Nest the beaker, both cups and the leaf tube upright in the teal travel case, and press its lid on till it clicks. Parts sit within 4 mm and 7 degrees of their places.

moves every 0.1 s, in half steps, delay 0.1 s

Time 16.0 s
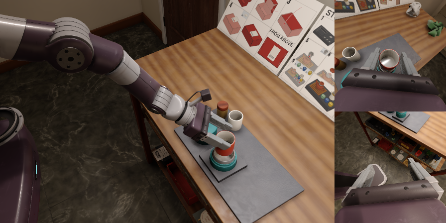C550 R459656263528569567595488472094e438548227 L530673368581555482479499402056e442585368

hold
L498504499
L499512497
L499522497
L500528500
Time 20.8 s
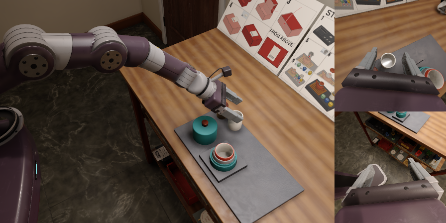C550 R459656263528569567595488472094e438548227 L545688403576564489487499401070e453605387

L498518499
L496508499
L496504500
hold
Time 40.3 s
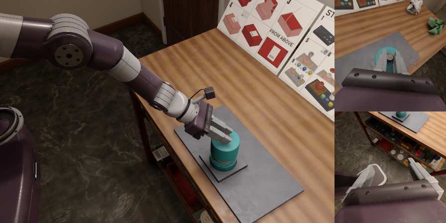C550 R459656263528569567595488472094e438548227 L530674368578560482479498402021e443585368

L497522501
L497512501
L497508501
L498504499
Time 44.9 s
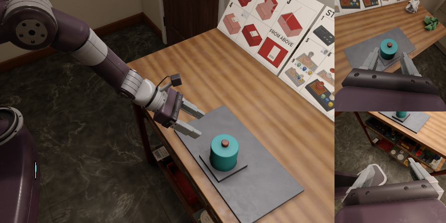C550 R459656263528569567595488472094e439548227 L503660374579559483479499402060e425568369

L417480515
L429482511
L451488509
L470494506
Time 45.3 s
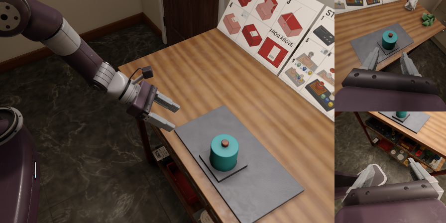C550 R458656263528569567595488472094e439548227 L491657377579559483479499402060e416562370

L484498502
hold
hold
hold
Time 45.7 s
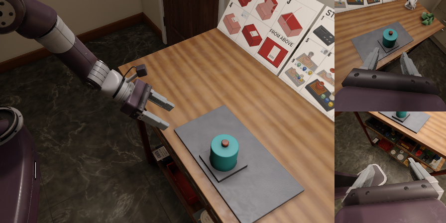C550 R459656263528569567595488472094e439548227 L489657377579559483479499402060e415562371

hold
hold
hold
hold
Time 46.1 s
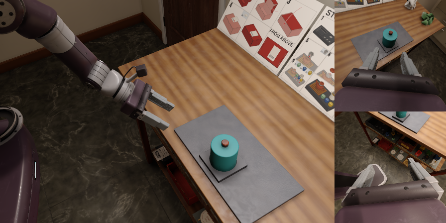C550 R459656263528569567595488472094e439548227 L489657377578560483479499402060e415562371

hold
hold
hold
hold
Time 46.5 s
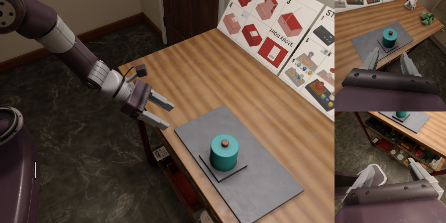C550 R459656263528569567595488472094e439548227 L489657377578560483479499402060e415562371

done
